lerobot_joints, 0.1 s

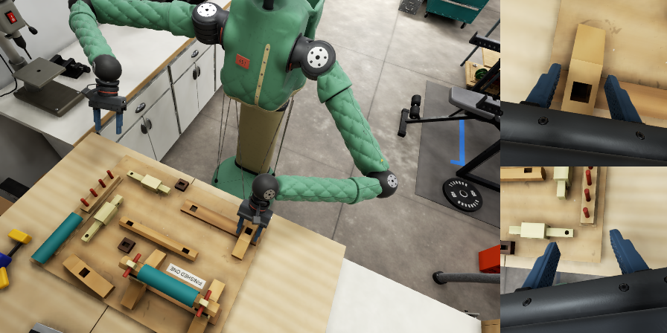R joints 79 77 -74 134 -112 69 45, 654 -342 227, 55 15 -83, 25 -97 0, 66. L joints 45 53 -50 122 -135 88 54, 733 260 72, 48 0 -88, -1 -100 0, 58. Torso joints 863. Base. Camera 1084 325 1018, -54 -15 -83, -40 91 10
{"right_j1.pos": 78.7, "right_j2.pos": 77.3, "right_j3.pos": -74.2, "right_j4.pos": 133.6, "right_j5.pos": -112.1, "right_j6.pos": 69.3, "right_j7.pos": 44.7, "right_grip.pos": 60, "left_j1.pos": 44.9, "left_j2.pos": 52.6, "left_j3.pos": -49.8, "left_j4.pos": 122.4, "left_j5.pos": -135.5, "left_j6.pos": 88.1, "left_j7.pos": 54.2, "left_grip.pos": 53, "t1.pos": 862.6, "forward.pos": 0.0, "left.pos": 0.0, "turn_left.pos": 0.0}

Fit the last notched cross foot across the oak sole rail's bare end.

{"right_j1.pos": 77.8, "right_j2.pos": 72.5, "right_j3.pos": -74.8, "right_j4.pos": 127.5, "right_j5.pos": -110.4, "right_j6.pos": 65.9, "right_j7.pos": 35.1, "right_grip.pos": 60, "left_j1.pos": 45.2, "left_j2.pos": 56.9, "left_j3.pos": -47.5, "left_j4.pos": 125.7, "left_j5.pos": -132.1, "left_j6.pos": 86.6, "left_j7.pos": 51.8, "left_grip.pos": 53, "t1.pos": 862.9, "forward.pos": 0.0, "left.pos": 0.0, "turn_left.pos": 0.0}
